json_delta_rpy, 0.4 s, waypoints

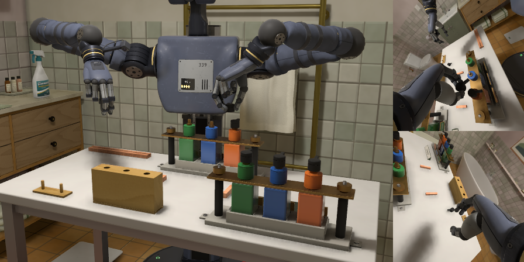R 471 -210 1043, 1 0 -100, 86 51 0, 39, tips 15 20 124, 24 73 125, 6 74 126, -10 41 66, -22 39 60. L 459 145 1058, 0 0 -100, -4 100 0, 15, tips 15 -33 124, 23 -64 125, 6 -62 125, -10 -43 56, -22 -42 51. Base. Camera 1655 211 1277, -96 -13 -24, -13 99 0

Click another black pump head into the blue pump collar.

{"right": {"position": {"x": -0.3, "y": -0.4, "z": -0.5}, "rotation": {"roll": 0.1, "pitch": 0.0, "yaw": 0.0}, "grip": 0.41, "thumb": {"thumb_x": 0.2, "thumb_y": 0.1, "thumb_z": 0.0}, "index": {"index_x": 0.0, "index_y": 0.2, "index_z": 0.0}, "middle": {"middle_x": 0.0, "middle_y": 0.5, "middle_z": 0.0}, "ring": {"ring_x": 0.0, "ring_y": -0.2, "ring_z": 0.3}, "little": {"little_x": 0.4, "little_y": 0.1, "little_z": -0.5}}, "left": {"position": {"x": -29.3, "y": -49.3, "z": -15.0}, "rotation": {"roll": -0.2, "pitch": 0.1, "yaw": -25.6}, "grip": 0.00, "thumb": {"thumb_x": 3.5, "thumb_y": -30.4, "thumb_z": -13.5}, "index": {"index_x": -2.4, "index_y": 17.5, "index_z": -6.5}, "middle": {"middle_x": -0.7, "middle_y": 14.6, "middle_z": -6.6}, "ring": {"ring_x": -0.4, "ring_y": 0.4, "ring_z": 0.0}, "little": {"little_x": 0.7, "little_y": 0.8, "little_z": 0.7}}, "base": {"forward": -0.1, "left": 0.0, "turn_left": 0.0}}
